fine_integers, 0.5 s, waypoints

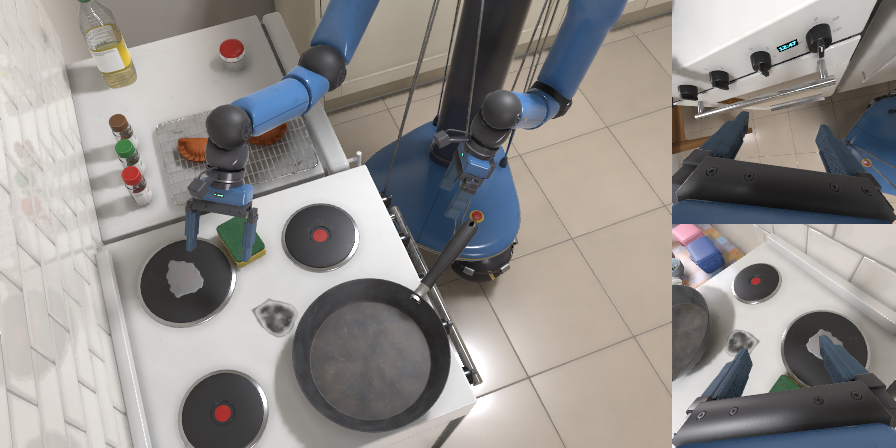R 818 -251 1031, 66 15 -73, 23 -97 0, 94. L 461 86 905, 47 -16 -87, -84 -36 -39, 94. Camera 1190 164 2034, -44 -21 -87, -42 91 -1
81757,-25120,103149,-28317,-3250,-11114,9400,46125,8565,90468,-23631,16801,-7447,9400

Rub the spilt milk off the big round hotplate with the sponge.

80546,-25799,102652,-27749,-4802,-10883,9400,46109,8573,90468,-23630,16801,-7449,9400
